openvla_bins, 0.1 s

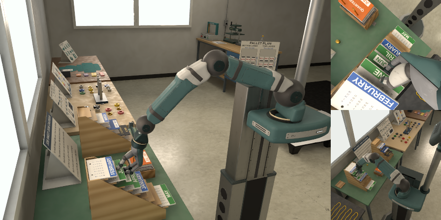R -189 251 1161, -81 59 4, 53 69 49, 2, tips 15 38 123, 21 55 124, 4 54 125. Base. Camera 1750, 2 -92 -38

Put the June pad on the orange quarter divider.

132 127 129 127 123 139 0 128 128 128 128 128 128 128 128 128 128 128 128
